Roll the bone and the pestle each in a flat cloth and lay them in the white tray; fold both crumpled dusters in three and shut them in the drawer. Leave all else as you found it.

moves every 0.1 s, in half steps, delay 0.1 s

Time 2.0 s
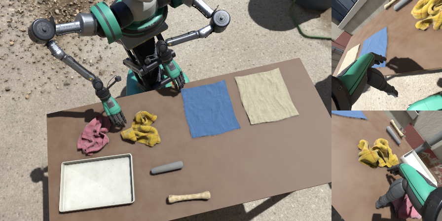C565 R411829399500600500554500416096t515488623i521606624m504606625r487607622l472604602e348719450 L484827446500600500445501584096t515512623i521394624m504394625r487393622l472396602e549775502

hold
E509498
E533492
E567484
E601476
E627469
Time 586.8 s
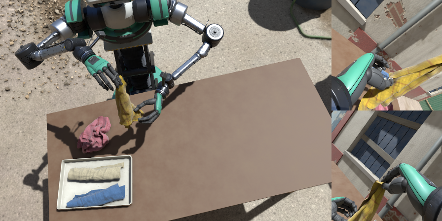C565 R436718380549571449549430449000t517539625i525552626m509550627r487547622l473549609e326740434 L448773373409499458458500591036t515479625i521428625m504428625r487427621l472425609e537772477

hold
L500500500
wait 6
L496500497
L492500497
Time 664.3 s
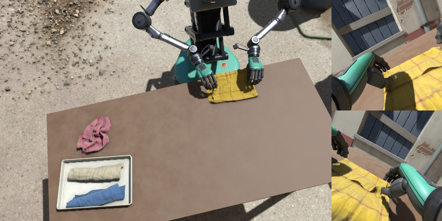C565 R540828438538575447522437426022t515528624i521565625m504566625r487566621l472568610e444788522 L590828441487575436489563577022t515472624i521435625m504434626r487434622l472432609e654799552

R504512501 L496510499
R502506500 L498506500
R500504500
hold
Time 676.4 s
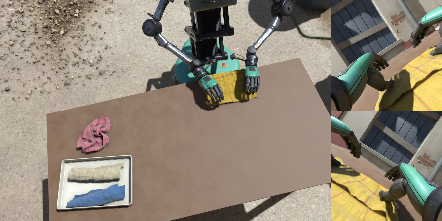C565 R546830420541566437529425441048t515516624i521578625m504579625r488579622l472581610e457799519 L585829428489566425504575566047t515484624i521421625m504422626r487421622l472419609e644803546

hold
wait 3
Lt498506500
R500502498 L503502494
L503502492
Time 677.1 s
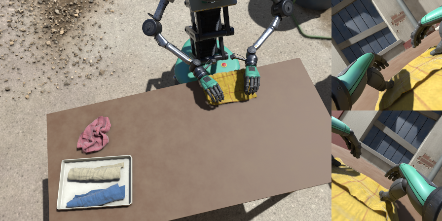C565 R546830420541566437529425441048t515516624i521578625m504579625r488579622l472581610e457799519 L585829428489566425504575566048t515484624i521421625m504422626r487421622l472419609e644803546

R501504496 L504502490
R501504496 L502502488
R501502496 L502502488
R501502496 L502504490
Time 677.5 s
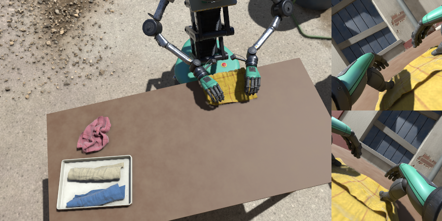C565 R546830419541566437529425441048t515515624i521578625m504579625r488579622l472581610e458799519 L586828427489566425504575566049t515486624i521421625m504422626r487421622l472419609e644803545

Lt499503501
hold
hold
hold
R500502498 L500502498t500504500
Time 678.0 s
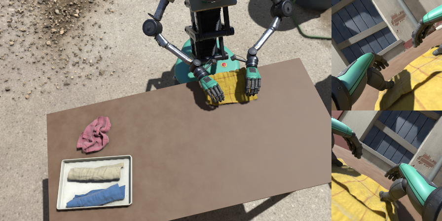C565 R546830419541566437529425441049t515515624i521578625m504579625r488579622l472581610e458799518 L586828425489566425504575566048t514485625i521421625m504422626r487421622l472419609e644803544

R500498498 L500500498
R500494498t499496500 L502496498
R500490498 L500490498
R500482502 L500484502t500502500
R497476508t500502500 L499476508t500500499
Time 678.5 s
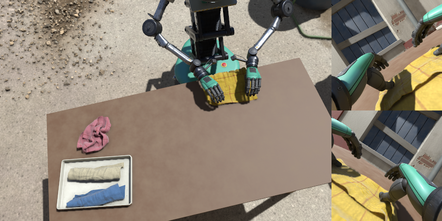C565 R546829419540566437529425441052t514512624i521578625m504579625r488579622l472581610e457798518 L586828425489566426504575566051t515487625i521421625m504422626r487421622l472419609e644803544

R493474519498500500500t501504500 L499474518t500497500
R487476530 L497476532498500500500
R476482549496500499500 L495484554
R467490566496498501500e449484540 L494490574496500499500e529500543
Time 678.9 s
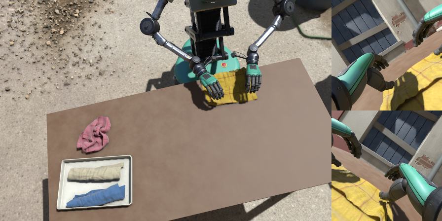C565 R545824422540565436529425441049t515514624i521578625m504579625r488579622l472581610e454796519 L586823429489565425504575565049t515486625i521421625m504422626r487421622l472419609e647802546

R461496575494498501500e444482548 L492494584494500499500e532500550
R459496576494498499500e445478550 L492496588494500499500e530500552
R459500578494498499500e449474552 L492500588496502499500
R459500578 L494500588496502497500
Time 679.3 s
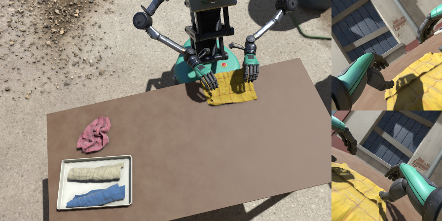C565 R538823436541563434530423444049t515515624i521578625m504579625r488579622l472581610e443792528 L584821444490563423504578563048t515485625i521421625m504422626r487421622l472419609e653802555

R463502577494498499500 L494502586496502497500
R465508575494498499500 L492508584494500499500
R472516572494498499500 L489516577494502499500
R477522567494498499500 L488522571494502499500e510498538
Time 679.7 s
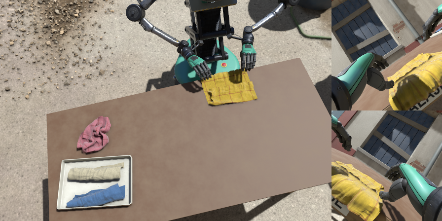C565 R530823451542560432530420448049t515515624i521578625m504579625r488579622l472581610e434785538 L583822462490561421506579560048t515485625i521421625m504422626r487421622l472419609e657801566

R482528560494498499500 L490526561494502499500
R486534550494498499500 L494532552494502499500
R491540533496498497500 L494540536
R495546519 L496546522498500500500
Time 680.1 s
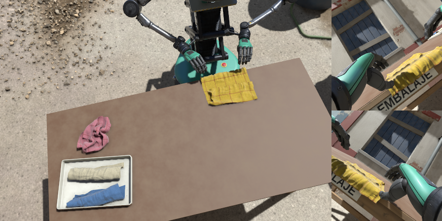C565 R526828464543557430530418451049t515515624i521578625m504579625r488579622l472581610e431782543 L581827474489557419507582557048t515485625i521421625m504422626r487421622l472419609e658801573

R498544510 L496544510498500500500
R499538506498500500500 L499538506
R499526504 L499526504
R500516502 L500516502
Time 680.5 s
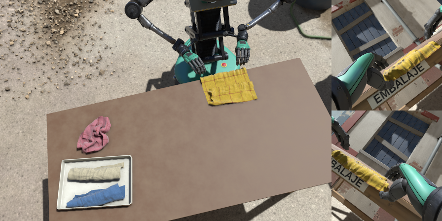C565 R525837467544556430530417453049t515515624i521578625m504579625r488579622l472581610e432786544 L581835477489556418508583555048t515485625i521421625m504422626r487421622l472419609e656803575

R500506500 L500508502
hold
R500500500 L500500500
hold
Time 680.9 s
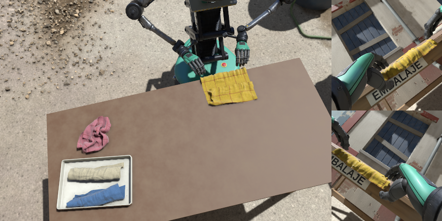C565 R525839467544556429530417453049t515515624i521578625m504579625r488579622l472581610e433788544 L581838478489556418508583556048t515485625i521421625m504422626r487421622l472419609e656804575

hold
R500500498t500498500i500503500m500503500r500503500l500503499 L500500498498500502500t500502500i500497500m500497500r500497500l500497500
R503502496498500498500 L500502498
R503506494496500497500t500498500 L503504494496500501500
R506508491494500497500l500501500 L506506491494500499500
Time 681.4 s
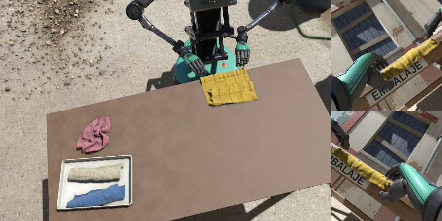C565 R526839466544555429529416453052t515513624i521581625m504581625r488581622l472583609e433788544 L581838477489555417507583555052t515487625i521419625m504419626r487419622l472417609e655804575

R508510487492500497500 L506506487492500501500
R509510483493500495500 L507506483492500501500
R507508481495500495500 L507504479494500501500
R506504477496500497500 L508504477494500501500
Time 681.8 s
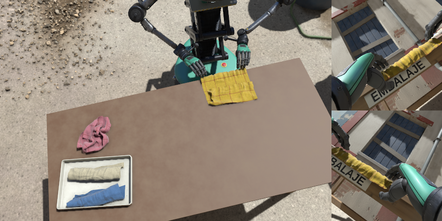C565 R527841463546550427527414458053t515513624i521581625m504582625r488582622l472584609e436792543 L582839474489551414507586550053t515487625i521419625m504419626r487418622l472416609e654805574

R506500475496500499500 L506500477
R506500475496500499500 L506500475496500499500
R506500479 L506498477
R505500483498500498500 L503498480498500502500
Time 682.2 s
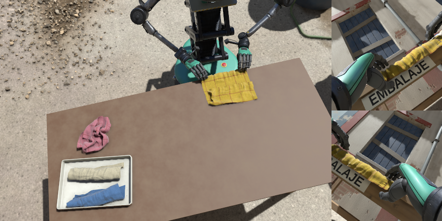C565 R528841458546548425526412460053t515513624i521581625m504582625r488582622l472584609e439795541 L583839469488548413507588547053t515487625i521419625m504419626r487418622l472416609e653806571

R502500486 L502498486498500502500
R501500492 L501500492
hold
hold
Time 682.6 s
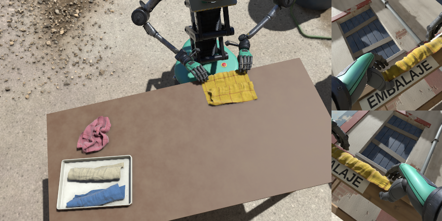C565 R529841456547547425525412460053t515513624i521581625m504582625r488582622l472584609e440796540 L584839467488547412506588546053t515487625i521419625m504419626r487418622l472416609e652806570

R500498500
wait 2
Rt500505500i500495500m500495500r500495500l500494500 Lt500494500i500505500m500506500r500505500l500506500
R500498502 L500498502
R499496504t500505500i500495500m500495500r500495500l500494500 L499496504i500505500m500506500r500505500l500505500
R499496504t500504500i500495500m500495500r500495500l500494500 L501496504t500495500i500505500m500506500r500506500l500505500
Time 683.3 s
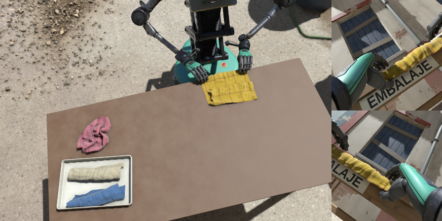C565 R529841456547547425525412460046t515516624i521577625m504578625r488578622l472579609e440796540 L584839467488547412506588546045t515483625i521422625m504424626r487422622l472421609e652806570

R497496504t500504500i500495500m500495500r500495500l500494500 L502496502t500495500i500505500m500506500r500506500l500506500
R499494504t500504500i500495500m500495500r500495500l500494500 L500496502t500495500i500505500m500506500r500506500l500505500
R499494504t500504500i500495500m500495500r500495500l500495500 L499496504t500494500i500505500m500506500r500506500l500505500
R499496504t500504500i500495500m500495500r500495500l500495500 L499496506t500494500i500505500m500506500r500506500l500505500
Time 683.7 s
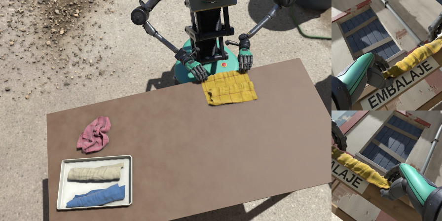C565 R529840457547547425525412460036t515521624i521571625m504572625r488572622l472572609e439795540 L584838467488547412506588546033t515477625i521428625m504431626r487429622l472427609e653806570

R499496504t500504500i500495500m500495500r500495500l500495500 L499496506t500494500i500506500m500506500r500506500l500505500
R499496506t500505500i500495500m500495500r500495500l500495500 L499496504t500494500i500506500m500506500r500506500l500505500
R499496506t500505500i500495500m500495500r500495500l500495500 L499496504t500494500i500506500m500506500r500506500l500505500
R497496506t500505500i500495500m500495500r500495500l500495500 L499496506t500494500i500506500m500506500r500506499l500505500
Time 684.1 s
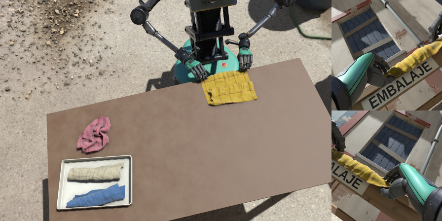C565 R529839458547547425525412460025t515525625i521565625m504566625r488566622l472566609e439795541 L584837468488547412506588546019t515470625i521435626m504438626r487437622l472434609e653806571

R499496504t500505500i500495500m500495500r500495500l500495500 L499498506t500494500i500506500m500506500r500506499l500505500
R499496504t500505500i500495500m500495500r500495500l500495500 L499498506t500493499i500506499m500506499r500506500l501505500
R499498506t500505500i500495500m500495500r500495500l500495500 L499498506t500493499i500506499m500506499r500505500l501505500
R497498506t500505500i500495500m500495500r500495500l500495500 L501500506t500494499i500505500m500507499r500505500l500505500e505496497
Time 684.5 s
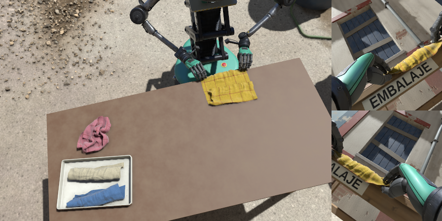C565 R528839459547547425525412460012t515532625i521559625m504559625r488559622l472559609e438794541 L583837469488547412506588546004t515463625i521443625m504445626r487444621l472440609e654806571

R497498506t500505500i500495500m500495500r500495500l500495500 L501500506t500495500i500504500r500505500l500505500
R499498506t500505500i500494500m500494500r500495500l500495500 L499502506t500494500i500506500m500502499r500505500l500505500
R499500506t500505500i500494500m500494500r500495500l500495500 L499502506t500493499i500507499r500504500l500505500
R499500506t500506499i500493498m501493499r500495500l501496500 L499502506t500492499i500508498l500505500
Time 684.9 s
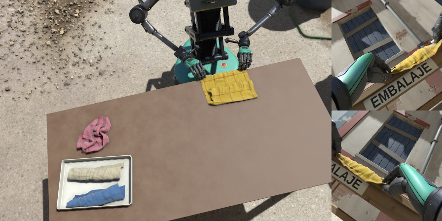C565 R528838460547547425525412460003t515537625i521554626m503555626r488553622l472553609e438794542 L583837471488546412506589546000t515461626i521445626m504447627r487450622l472446609e654805571

Rt500508499m501496498r500495500 Lt501492497i500506498m501505498
R500502500500500500500t500507498i499497499m501495498 Lt501486495i499508497m501508498r501503499
Rt500512496i499494498m500495497 Lt502480493i498511496m501509497
Rt500516494i499491497m500494497
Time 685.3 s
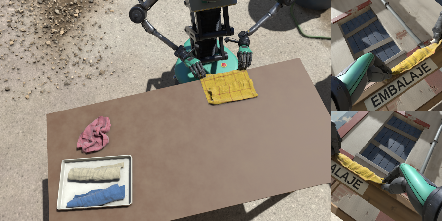C565 R528838461547547425525412461000t516537626i522552626m504552627r487547622l473549609e437793542 L583837471488546412506589546000t514462626i521449626m504449626r487450623l472451609e655805572

Rt501517494m500493497
hold
Rm501494497 Lm500507497
Rt501518494i498491497
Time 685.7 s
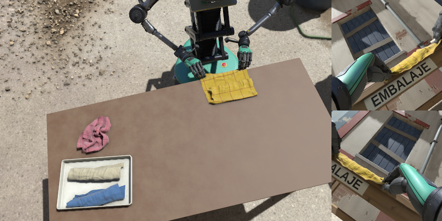C565 R528838461547547425525412461000t516537625i522551626m503552626r488547622l473549609e437793542 L583837472488547412506588546000t514461626i520449626m504450626r488453622l472451609e655805572

L498500500
hold
hold
hold
Rm500495498
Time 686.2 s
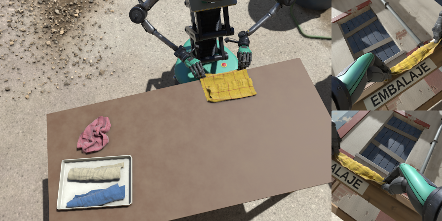C565 R528839460547547425525412460000t516538625i520551626m504550625r488547622l473549609e437793542 L583837471488547412506588546000t513461626i520449626m504450627r488453622l472451609e654805572

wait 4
R500496500 L500496500
R500492500502500500500 L500492500502500498500
R498486502504500503500 L502486500506500499500
R498478502507500505500 L502480500510498500500
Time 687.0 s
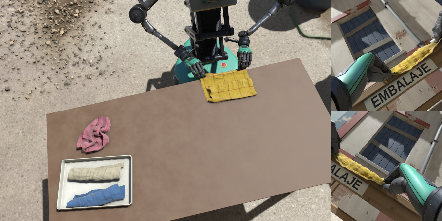C565 R528838460547547425525412460000t516538625i520551626m504549625r488547622l473549609e437793542 L583836471488548413507588547000t513461626i520449626m504450627r488453622l472451609e655805572

R498468498513502508500 L502470498514498498500
R501462494516502511500 L503462494519498497500
R502456490522502514500e477456490 L504454488525498496500
R504452487526502516500e481452483 L505452483529498497500
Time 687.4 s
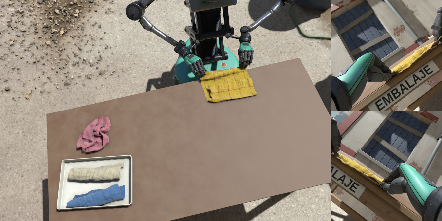C565 R527832460543557430530418452000t516538625i520551626m504549625r488547622l473549609e434788542 L584830471490557419507582557000t513461626i520449626m504450627r488453622l472451609e657802572

R506452479528502517500 L504452476533498497500
R508454475530502517500 L505454470535498496500
R507456471531502519500 L505456466535498496500
R509460467531502519500 L506460462535498496500
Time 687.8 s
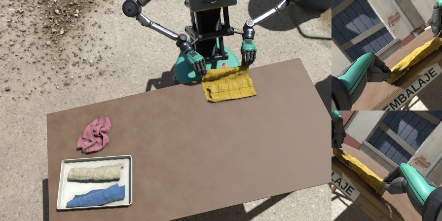C565 R528823456534574442538433436000t516538625i520551626m504549625r488547622l473549609e431779538 L585821466493574434508567574000t513461626i520449626m504450627r488453622l472451609e660798567

R510466461531504519500 L507466459535498496500
R511472459532502517500 L507472455537498496500
R511478455532502517500 L510478453537498498500e489470429
R512484453532502517500 L510482449537498498500
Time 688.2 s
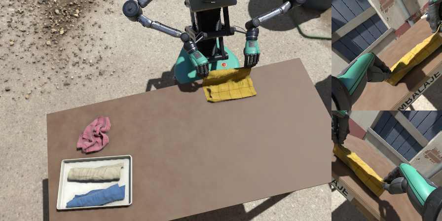C565 R530817448523588459544453423000t516539625i520552626m504549625r488547622l473549609e433775529 L586815459496589454508546588000t514461626i520449626m504450627r488453622l472451609e660793555

R512492451533502520500 L511490447535498498500
R512496449532502517500 L509496445535498498500
R513506447532502517500 L511506443535498498500
R513512447530502517500 L511510443535498498500
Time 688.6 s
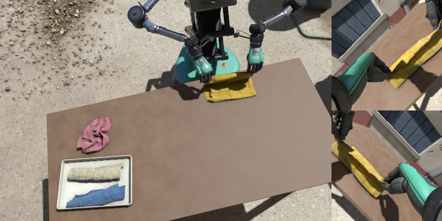C565 R532815439511597479547476415000t516539625i520552626m504549625r488547622l473549609e441774516 L588814448498597477507523597000t514461626i520449626m504450627r488453622l472451609e656788541

R512518449528502517500 L511518445533498497500
R512520453526502514500 L510522449529498497500
R511524459524502512500 L509528455527498498500
R508528463520504511500 L509530459523498498500
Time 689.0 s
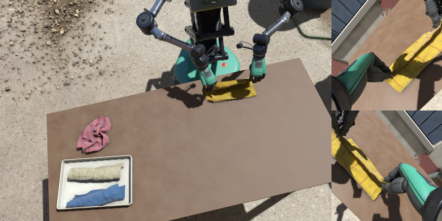C565 R534819430500600499547499412000t516539625i520552626m504549625r488547622l473549609e453774505 L591818438500600499506501600000t514461626i520449626m504450627r488453622l472451609e647785530

R508532465518504511500 L508532463521498497500
R507532467518502511500 L507530467521498497500
R506532473517500509500 L506530473518498499500
R506530479513500508500 L506530477516498499500
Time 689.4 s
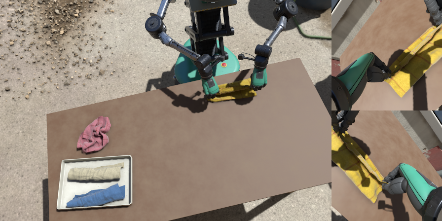C565 R536826423493599513545515412000t516539625i520552626m504549625r488547622l473549609e465775498 L592824432501599515505485599000t514461626i520449626m504450627r488453622l472451609e638783522

R503526482511500508500i500489496 L505528481512498498500
R503520484509500506500 L503522484511500498500
R502516490508500503500 L504516490506500499500
R501510494504502503500 L503508494504500499500
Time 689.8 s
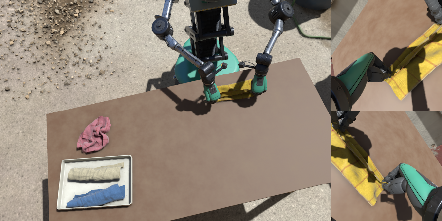C565 R536831420489597521544524414000t516539625i522552626m504549625r488547622l473549609e474775495 L593830428501597524505475597000t514461626i520449626m504450627r488453622l472451609e631781517

L502504498
hold
hold
hold
R500498502e494492499 L500496502
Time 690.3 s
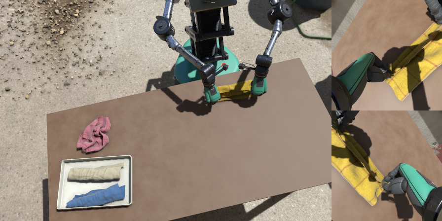C565 R536832420488597522544525414000t516539625i522552626m504549625r488547622l473549609e476775494 L593831428501597526504474597000t514461626i520449626m504450627r488453622l472451609e629781516

R499494506498498500500 L499492506498500502500
R496484512496498497500 L498484514494500501500
R495478517492500497500 L497478520492500501500e532500515
R494470525491500494500 L495470528490500500500
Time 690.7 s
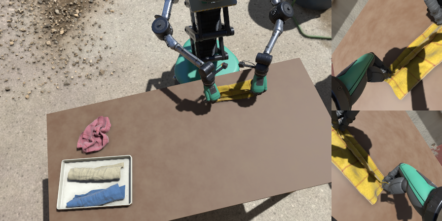C565 R536830421489597521545523414000t516539625i522552626m504549625r488547622l473549609e474774494 L592829429501597523504477597000t514461626i520449626m504450627r488453622l472451609e631782517

R493466529489500494500 L495466534490500500500
R490464535489500494500 L494466539488500500500
R492464539489500494500 L491464541488500502500
R489466543489500494500 L491464545486500502500
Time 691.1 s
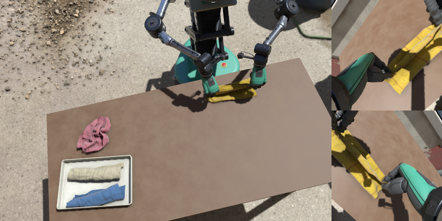C565 R535823427493599512545514412000t516539625i522552626m504549625r488547622l473549609e465773498 L591822436501599515504485599000t514461626i520449626m504450627r488453622l472451609e639782522

R489468545487500492500 L490466547486500502500
R489472545487500492500 L490472549486500500500
R490476547489500494500 L490476549488500500500
R490484549489500494500 L490484551488500500500
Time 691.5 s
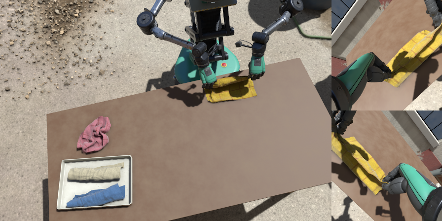C565 R533817435498600503545504411000t516539625i522552626m504549625r488547622l473549609e454773504 L589816445500600504504496600000t514461626i520449626m504450627r488453622l472451609e647784528

R490488549489500494500 L492488551488500500500
R489492545491500494500 L490492547490502500500
R490492537493500495500 L492492539492502501500e521498522
R494496527494500497500 L494494527494500501500
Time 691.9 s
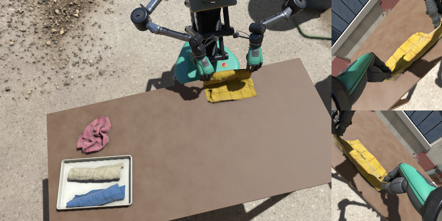C565 R531815444502600496545495411000t516539625i522552626m504549625r488547622l473549609e446772510 L587814454500600495505505600000t514461626i520449626m504450627r488453622l472451609e652785534

R497496518496500497500 L497498518496500501500
L499500508
hold
R500500500
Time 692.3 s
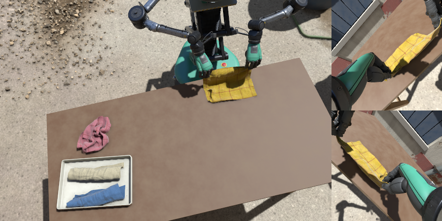C565 R530814447503600493545492411000t516539625i522552626m504549625r488547622l473549609e443771513 L587813457499600493505507600000t514461626i520449626m504450627r488453622l472451609e654785537

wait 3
R500500498 L500498498
R501500494502500502500 L501500492502500500500
R502500486504500503500 L505500483506500499500
R503500480508500503500 L506500475508500499500
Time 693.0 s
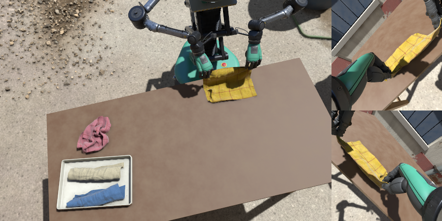C565 R530815447503600494545493411000t516539625i522552626m504549625r488547622l473549609e443772513 L587813457499600493505507600000t514461626i520449626m504450627r488453622l472451609e654785537

R506502475510500504500 L507500469508500499500
R506502473509500506500 L508502465510500500500
R507504471509500506500 L508506463510500500500
R507510471509500506500e529496474 L508510461511500498500
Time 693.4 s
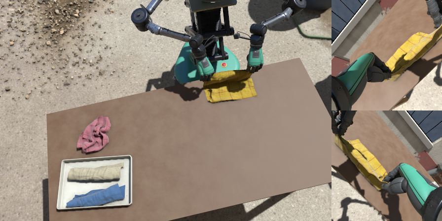C565 R531815442500600500545500411000t516539625i522552626m504549625r488547622l473549609e447772509 L588814451500600500505500600000t514461626i520449626m504450627r488453622l472451609e651784533

R507518469509500506500 L508518463511500498500
R507524469509500506500 L508526463512500500500
R507528467511500506500 L508528463512500500500
R507528467511500506500 L508530463512500500500
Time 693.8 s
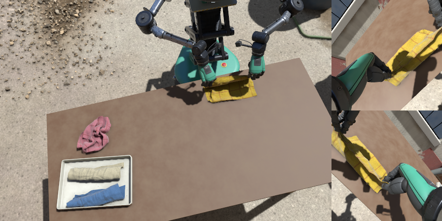C565 R533818437496600507545508411000t516539625i522552626m504549625r488547622l473549609e454772504 L590817444500600508505492600000t514461626i520449626m504450627r488453622l472451609e646783527

R507528469509500506500 L508528465511500498500
R507528471509500506500 L507528467510500500500
R505526472509500506500 L507526471508500499500
R506526473507500505500 L506526473508498499500
